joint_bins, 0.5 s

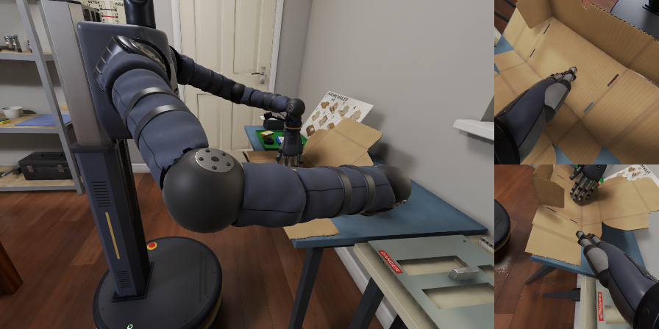R joints 54 62 -63 81 108 -64 -67, 524 -344 796, 0 -2 -100, 30 95 -2, 30, tips 56 104 74, 27 144 97, 4 154 102, -18 145 97, -40 123 85. L joints 66 24 -77 83 73 -84 -46, 531 97 786, 13 48 -87, 18 85 49, 28, tips 55 -104 74, 26 -141 101, 4 -153 102, -18 -145 97, -40 -123 85. Torso joints 633. Base. Camera 209 -732 1182, 17 88 -44, 99 -16 6

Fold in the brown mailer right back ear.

150 49 119 8 139 92 81 80 128 128 128 128 128 128 128 128 128 128 128 128 128 128 128 128 129 128 130 128 128 129 35 128 128 128 128 131 131 128 128 128 128 128 128 128 128 128 128 128 128 128
